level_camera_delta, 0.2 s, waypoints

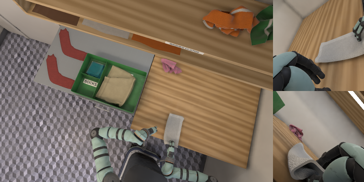R 259 1268 -136, 19 77 61, 23 -64 73, 4, tips 13 30 104, 18 47 105, 3 47 105. L 104 1150 -44, 0 100 0, -90 0 -44, 18, tips 13 -24 104, 17 -55 105, 3 -55 105. Base. Camera 2073, 0 98 21, 100 0 0

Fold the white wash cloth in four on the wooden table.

R499500499500500500497t500501499i500502500m500504500 L500500500500500500499t500500500i500500500m500500500 B500500500
